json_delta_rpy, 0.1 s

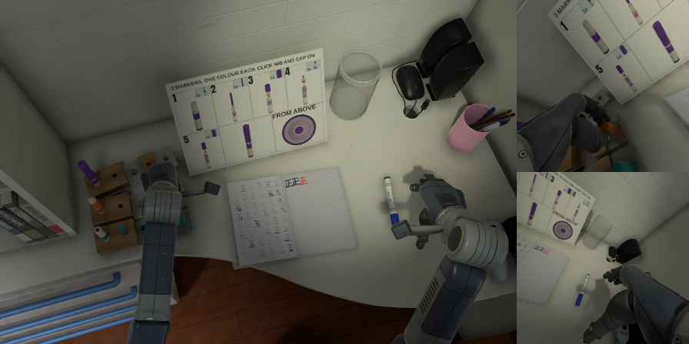R 458 -129 206, 0 0 -100, 100 0 0, 96, tips 15 -12 123, 21 106 124, 4 106 125, -13 107 122, -28 104 102. L 533 393 44, 0 0 -100, -94 -35 0, 14, tips 15 -30 125, 24 -60 126, 7 -58 125, -10 -40 66, -21 -39 60. Base. Camera 137 178 1132, 39 1 -92, 7 -100 1

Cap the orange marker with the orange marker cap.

{"left": {"grip": 0.00, "thumb": {"thumb_x": 0.0, "thumb_y": -2.2, "thumb_z": -0.4}, "ring": {"ring_x": 0.0, "ring_y": 0.0, "ring_z": -1.5}, "little": {"little_x": 0.4, "little_y": 0.0, "little_z": -1.6}}}
